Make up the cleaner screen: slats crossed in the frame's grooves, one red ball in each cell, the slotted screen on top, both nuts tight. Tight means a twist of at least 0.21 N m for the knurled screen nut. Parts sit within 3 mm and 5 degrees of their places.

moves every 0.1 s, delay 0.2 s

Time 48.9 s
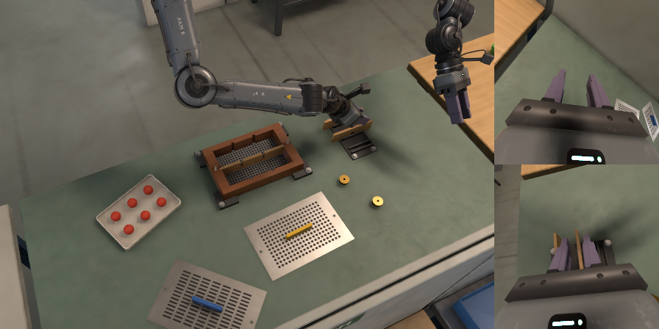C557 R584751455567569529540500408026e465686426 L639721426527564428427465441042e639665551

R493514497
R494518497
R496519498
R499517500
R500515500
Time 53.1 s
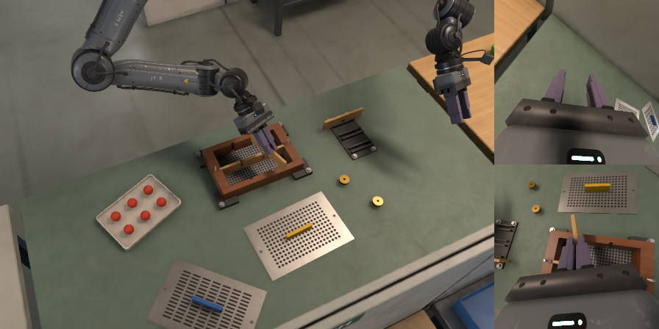C557 R509746419543570443420500440007e401684442 L639721426527564428427465441042e639665551

R476511488500513500500
R487515493499507500500
R496510497499503500500
R499503499
hold
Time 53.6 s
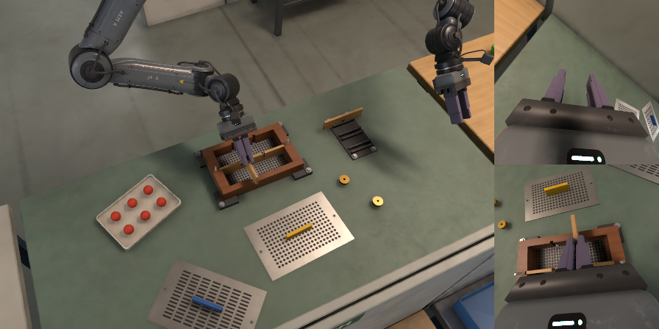C557 R496751413529569434408500460007e401685445 L639721426527564428427465441042e639665551

hold
hold
hold
hold
R500501508
R499501516
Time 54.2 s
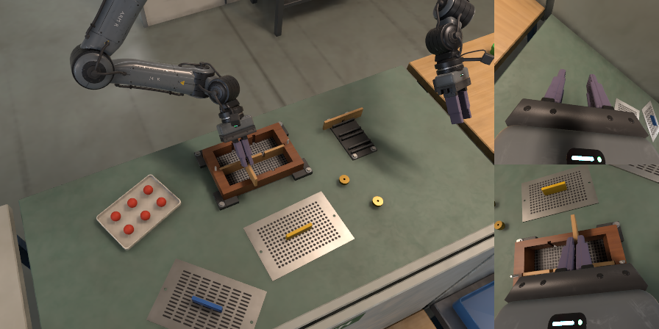C557 R496751413529569434408500460007e401685445 L639721426527564428427465441042e639665551

R499501519
R500501516
R500502509499500500500
R500503503
R500503501
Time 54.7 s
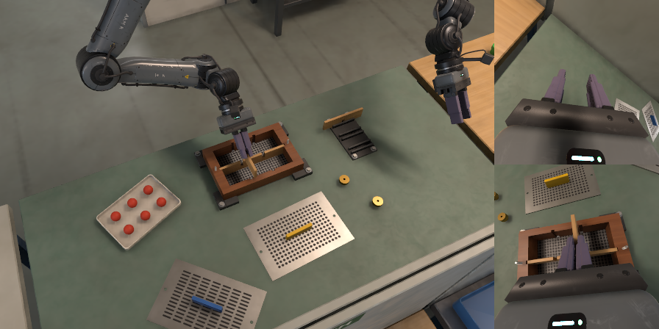C557 R496752421529569434408500460007e404690448 L639721426527564428427465441042e639665551

R500502500
hold
R500501500500500500513
hold
hold
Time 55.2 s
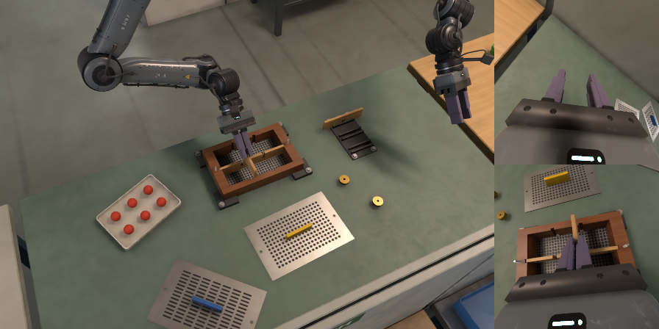C557 R496753421529569434408500460007e404690448 L639721426527564428427465441042e639665551

hold
hold
hold
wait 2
R503500493
R506500486
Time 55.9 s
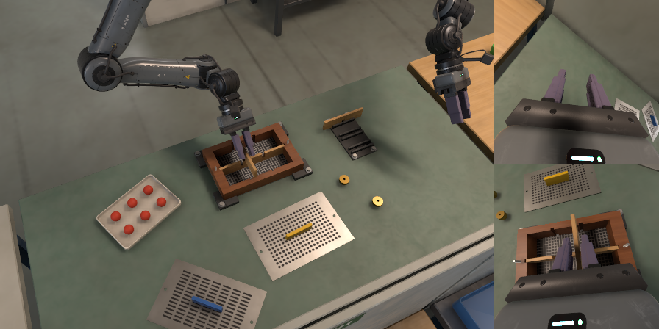C557 R496753421529569434408500460020e404691449 L639721426527564428427465441042e639665551

R507499483e503494490 L500500499
R506499486e502494491
R504500492
R501500497500500500500
R500500500
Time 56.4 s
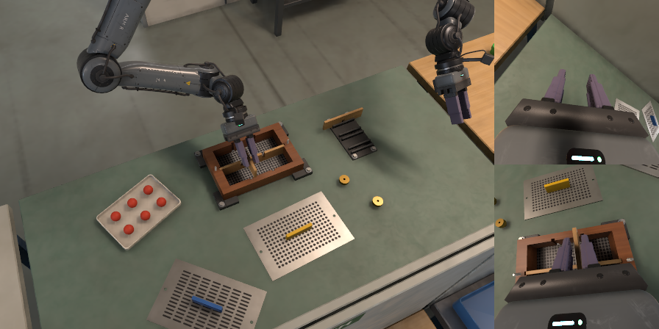C557 R499753414529569433408500460020e405688445 L639721426527564428427465441042e639666551

hold
hold
R500500500500500500480
hold
hold
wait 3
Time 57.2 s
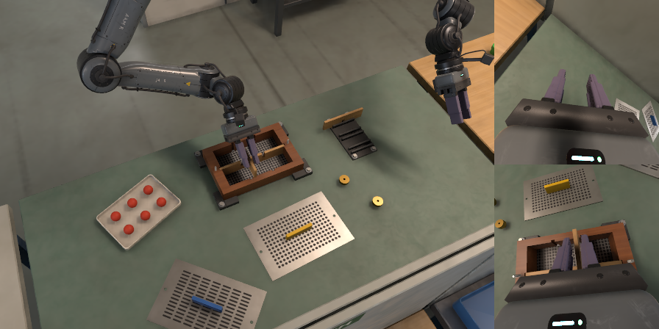C557 R499753414529569433408500460010e405688445 L639721426527564428427465441042e639666551

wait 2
R499498500
R498495499
R494496497
R492498496
R494499498
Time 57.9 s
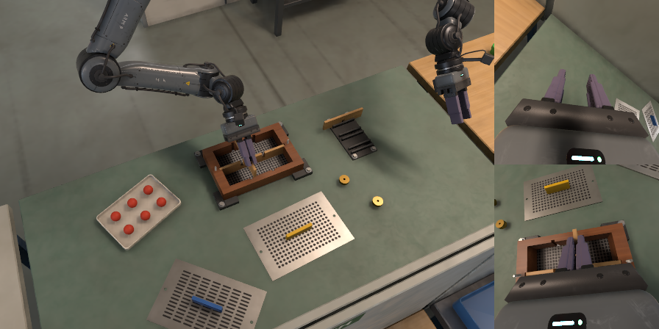C557 R499751414529569433408500460007e403687445 L639721426527564428427465441042e639666551

hold
hold
hold
R500500499
hold
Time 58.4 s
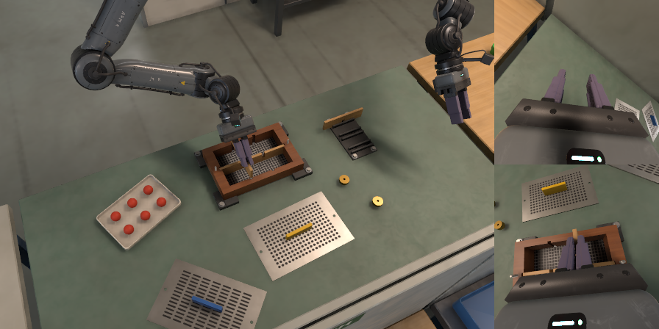C557 R497751413529569433408500460007e402686445 L639721426527564428427465441042e639666551

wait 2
R500501500
R500504500
R500505500
R500505500
R500505500
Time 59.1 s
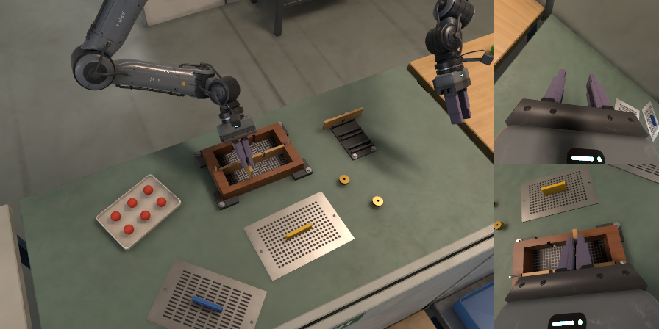C557 R496752413529569433408500460007e402686445 L639721426527564428427465441042e639666551

R500500500
hold
hold
hold
hold
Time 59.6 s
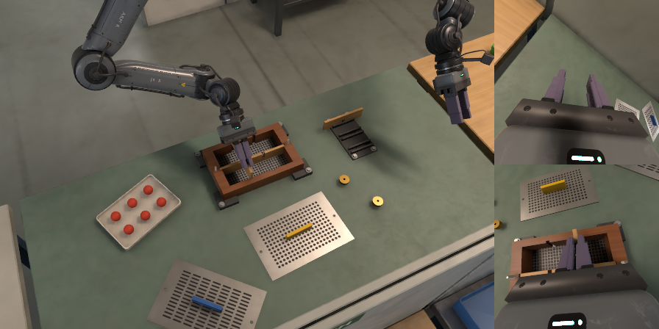C557 R496753413529569433408500460007e402686445 L639721426527564428427465441042e639666551

hold
R500499500
R500495500
R500491500
R500493500
hold
R500500500500501499500
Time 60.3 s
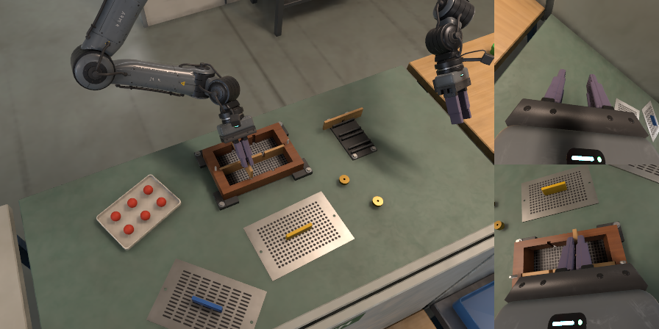C557 R497750413529569433408500460007e401685445 L639721426527564428427465441042e639666551

hold
R500500500500500500500
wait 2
R500501500
R500503501
R500505501
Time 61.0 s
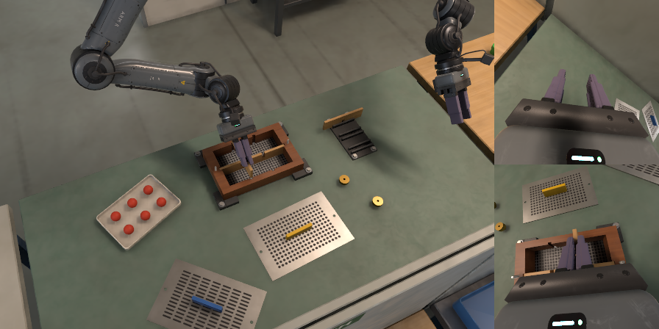C557 R496750413529569433408500461007e401685445 L639721426527564428427465441042e639666551

R500506501
R500506500
R500505500
R500505500
R500506501
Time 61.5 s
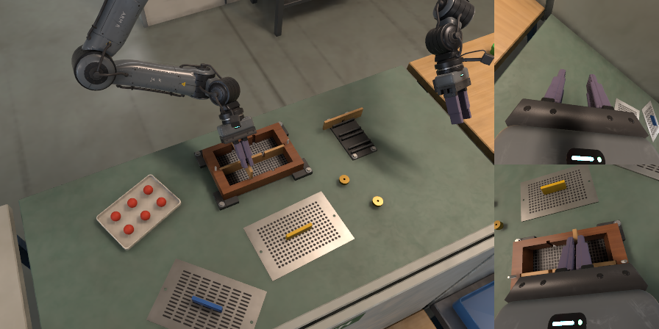C557 R496753413529569433408500461007e402686445 L639721426527564428427465441042e639666551

R500505500
R500505500
R500505500
R500505500
R500505500
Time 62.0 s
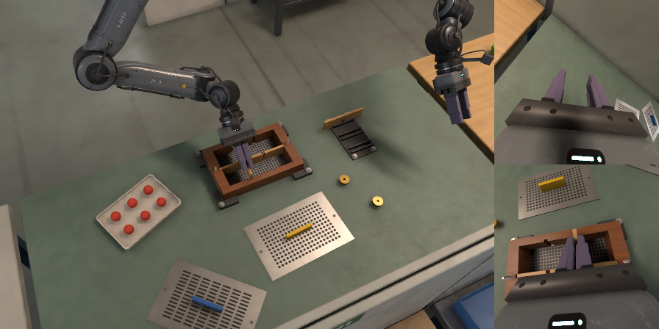C557 R496756413529569433408500461007e402687446 L639721426527564428427465441042e639666551

R500505500
R500505500
R500505500
R500505500
R500505500
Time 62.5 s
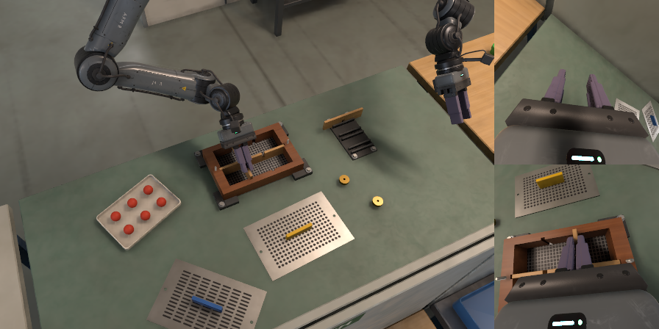C557 R496759413529569433408500461007e403688446 L639721426527564428427465441042e639666551

R500505500
R500505500
R500505500
R500504500500500500519
hold
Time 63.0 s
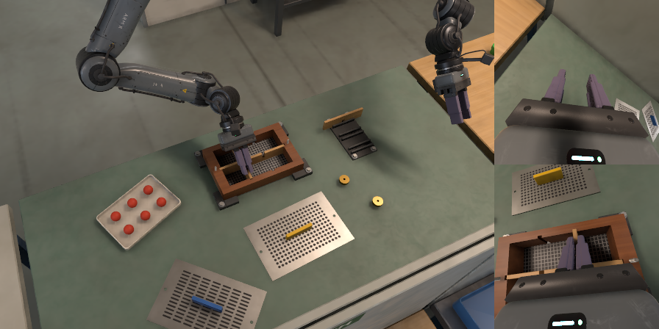C557 R496762413529569433408500461007e404689447 L639721426527564428427465441042e639666551

hold
hold
hold
hold
hold
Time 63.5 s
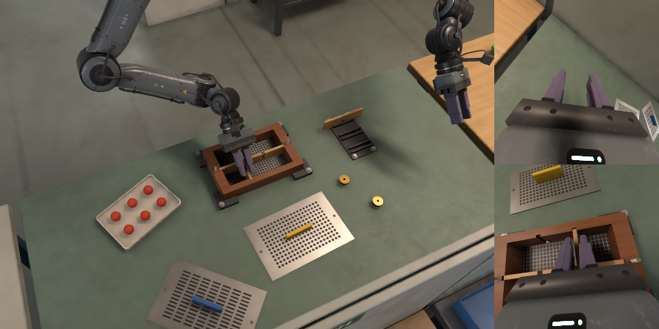C557 R496763413529569433408500461026e404689447 L639721426527564428427465441042e639666551

hold
R501488501500499500500
R503476502500498500500
R509473505500495500500
R518477511500491500500
R527485517500486500500
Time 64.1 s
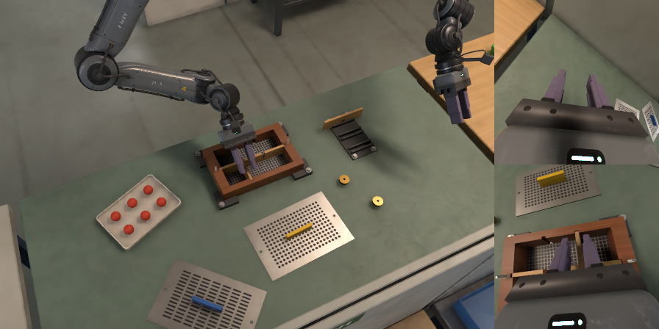C557 R497756414530569434409500459026e402687445 L639721426527564428427465441042e639666551

R533493520500483500500
R535498521500482500500
R534500523500482500500
R534500523500481500500
R534501523501481500500
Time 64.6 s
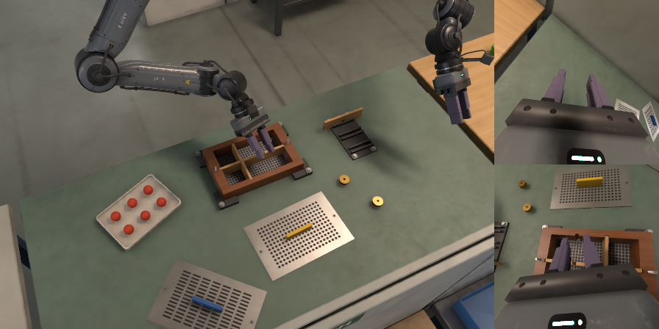C557 R514750424548569445425500434026e406687442 L639721426527564428427465441042e639666551

R534500523501481500500e515500488
R533500523500482500500
R533501522500482500500
R533501523501481500500
R533500523501481500500
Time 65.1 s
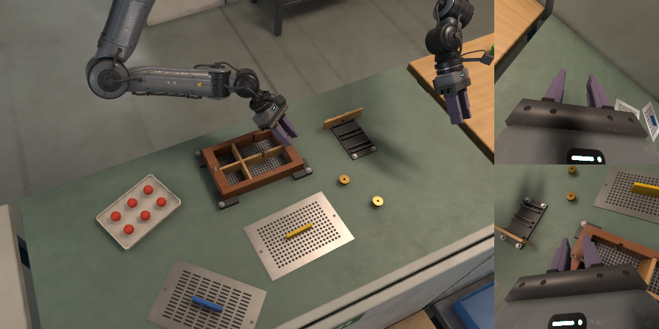C557 R533750436563569465452499412026e414689437 L639721426527564428427465441042e639666551

R533500523501482500500
R532500523501482500500
R532500524500481500500
R532500523500481500500
R532500523500482500500
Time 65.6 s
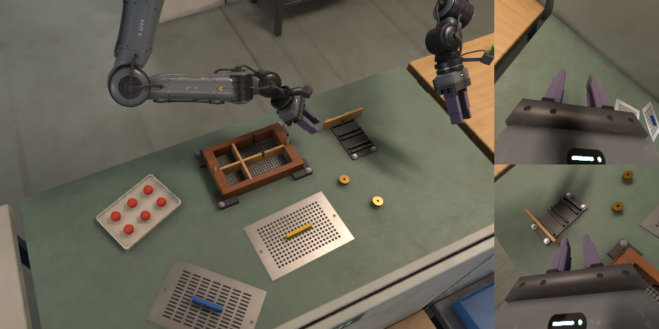C557 R551751448572569489485500401026e429690432 L639721426527564428427465441042e639666551

R531500523500482501500
R531500523500482501500
R531499522501482500500
R529500522501482500500
R523500518500485500500
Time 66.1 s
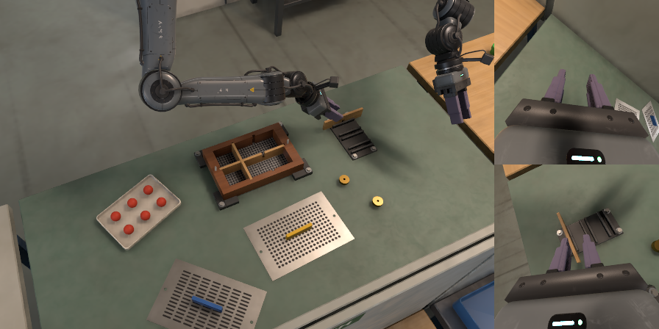C557 R569751461571569514520500402026e450690428 L639721426527564428427465441042e639666551

R517500513500490500500
R508500507500495500500
R502500503500498500500
hold
hold
